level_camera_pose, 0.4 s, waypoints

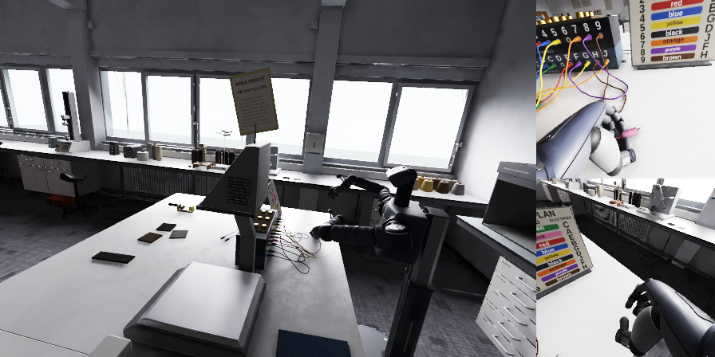R 507 541 1610, -43 88 -22, -28 10 95, 7, tips 17 31 106, 18 63 108, 6 44 74, -10 40 66, -21 39 59. L 389 765 1437, -10 88 46, 98 0 22, 3, tips 18 -33 107, 18 -59 108, 6 -43 74, -10 -40 66, -21 -39 60. Base. Camera 761, 2 25 97, 100 -7 0
R627635653457588478472510595007t500500500i500500500m500500500r500500500l500500500 L597691609490588546598500522003t500500500i500500500m500500500r500500500l500500500 B500500500

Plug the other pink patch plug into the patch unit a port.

Ri500499500l499500500 L597691609490588546598500522000t500495497i502507497m500500498r500500497l501500498
